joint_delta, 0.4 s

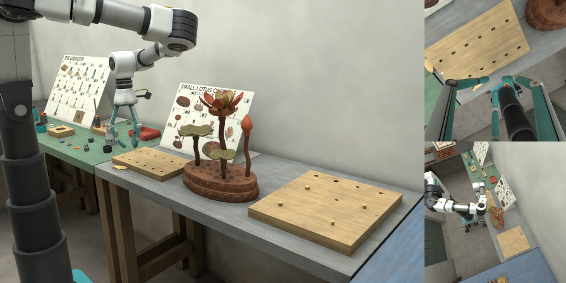R joints 75 24 -105 102 -107 78 48, 366 -13 114, -4 -8 -100, -82 -57 8, 34, tips 0 -23 199, 21 12 200, -20 12 199. Torso joints 487. Base. Camera -303 -1208 543, 63 71 -31, 74 -68 -4

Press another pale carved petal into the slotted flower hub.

R416428491446425453606501i500500500m500500500
